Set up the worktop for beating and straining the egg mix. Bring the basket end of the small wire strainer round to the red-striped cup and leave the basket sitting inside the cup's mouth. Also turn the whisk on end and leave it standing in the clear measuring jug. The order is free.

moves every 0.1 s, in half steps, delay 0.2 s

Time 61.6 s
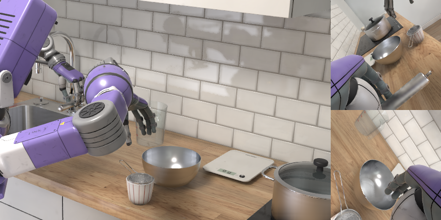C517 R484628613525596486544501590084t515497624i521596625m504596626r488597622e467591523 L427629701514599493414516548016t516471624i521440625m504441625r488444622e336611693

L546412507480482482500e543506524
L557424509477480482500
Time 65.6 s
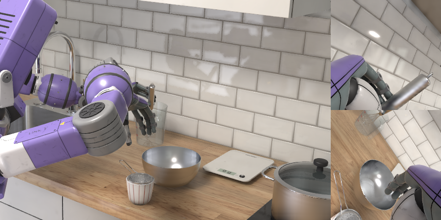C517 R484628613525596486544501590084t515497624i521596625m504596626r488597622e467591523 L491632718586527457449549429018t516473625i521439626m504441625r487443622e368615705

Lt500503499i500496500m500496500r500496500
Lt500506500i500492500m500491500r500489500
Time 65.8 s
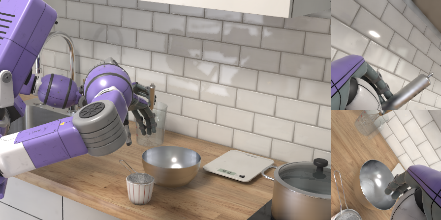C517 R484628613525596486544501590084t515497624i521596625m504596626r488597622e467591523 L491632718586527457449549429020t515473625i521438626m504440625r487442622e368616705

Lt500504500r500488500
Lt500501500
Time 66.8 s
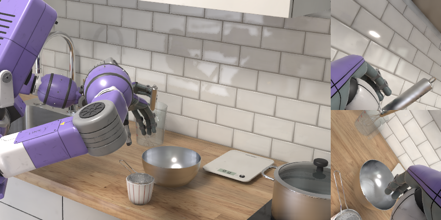C517 R484628613525596486544501590084t515497624i521596625m504596626r488597622e467591523 L490632719586527457449549429033t515478624i521429626m504429625r487428622e368614705

L450472523
L450466523
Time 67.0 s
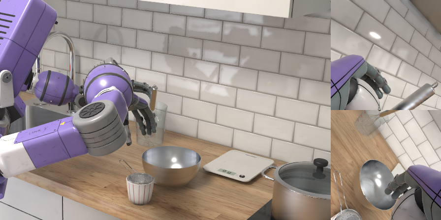C517 R484628613525596486544501590084t515497624i521596625m504596626r488597622e467591523 L486630721586527457449549429043t515482624i521424626m504424625r487423622e365611704

L451458524
L453454523
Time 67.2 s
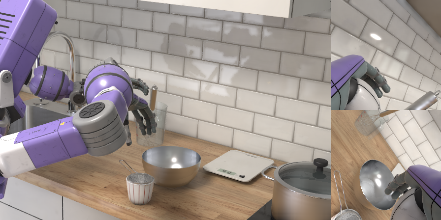C517 R484628613525596486544501590084t515497624i521596625m504596626r488597622e467591523 L481627723586527457450549429045t515483624i521423626m504423625r487422622e362605703

L458456520
L465462517
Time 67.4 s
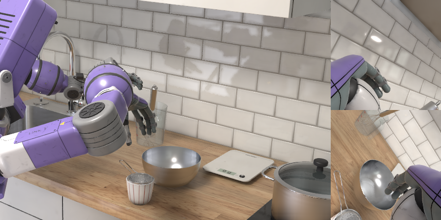C517 R484628613525596486544501590084t515497624i521596625m504596626r488597622e467591523 L475622726586527457449549429045t515483624i521423626m504423625r487422622e359599701

L473470514
L482480510
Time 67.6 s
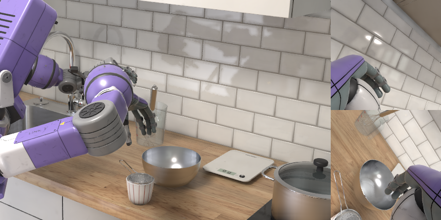C517 R484628613525596486544501590084t515497624i521596625m504596626r488597622e467591523 L471617728586527457449549429045t515483624i521423626m504423625r487422622e357594699

L492490506
hold
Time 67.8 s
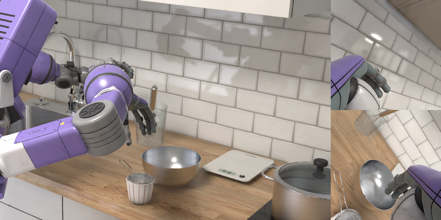C517 R484628613525596486544501590084t515497624i521596625m504596626r488597622e467591523 L467614730586527457449549429045t515483624i521423626m504423625r487422622e356591697

hold
hold
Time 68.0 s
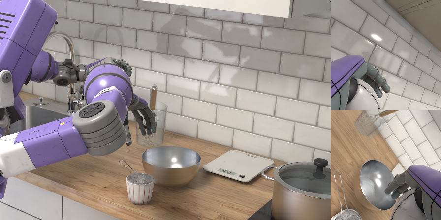C517 R484628613525596486544501590084t515497624i521596625m504596626r488597622e467591523 L466613730586527457449549429045t515483624i521423626m504423625r487422622e356590697

hold
hold
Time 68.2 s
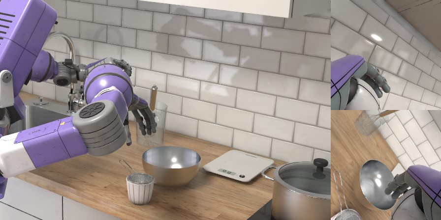C517 R484628613525596486544501590084t515497624i521596625m504596626r488597622e467591523 L466613730586527457449549429045t515483624i521423626m504423625r487422622e356590697

hold
hold
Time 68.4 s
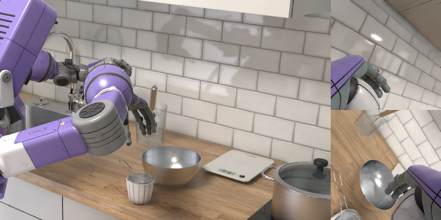C517 R484628613525596486544501590084t515497624i521596625m504596626r488597622e467591523 L466613730586527457449549429045t515483624i521423626m504423625r487422622e356590697

hold
hold
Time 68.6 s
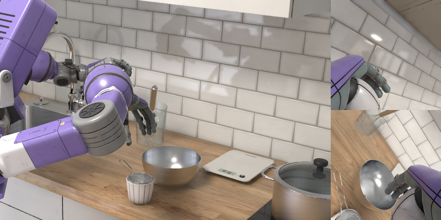C517 R484628613525596486544501590084t515497624i521596625m504596626r488597622e467591523 L466613730586527457449549429045t515483624i521423626m504423625r487422622e356590697

hold
hold
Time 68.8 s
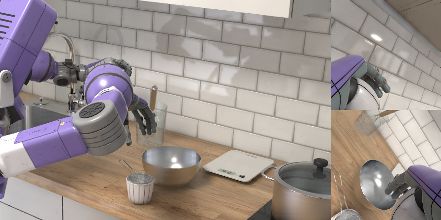C517 R484628613525596486544501590084t515497624i521596625m504596626r488597622e467591523 L466613730586527457449549429045t515483624i521423626m504423625r487422622e356590697

done
